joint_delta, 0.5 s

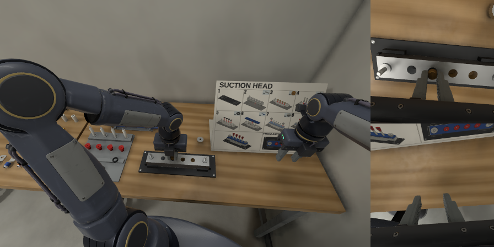R joints -20 19 -10 99 -18 67 1, 439 -183 141, 0 0 -100, 29 -96 0, 40. L joints 3 14 13 123 -30 50 47, 351 198 56, 1 0 -100, 29 -96 0, 15. Torso joints 445. Base. Camera 46 28 632, 63 24 -74, 36 -93 0

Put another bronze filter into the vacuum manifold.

L498510495508490484511485
